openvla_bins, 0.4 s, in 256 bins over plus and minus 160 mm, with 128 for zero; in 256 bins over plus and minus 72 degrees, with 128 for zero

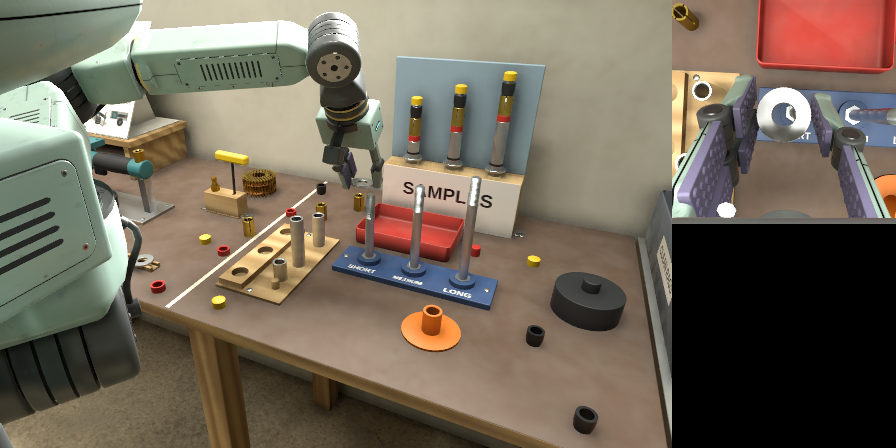R 45 -82 795, 19 56 81, 92 18 -35, 38. Base. Camera 1236, -1 -88 -47

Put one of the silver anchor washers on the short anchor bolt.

135 127 127 128 130 129 0 128 128 128
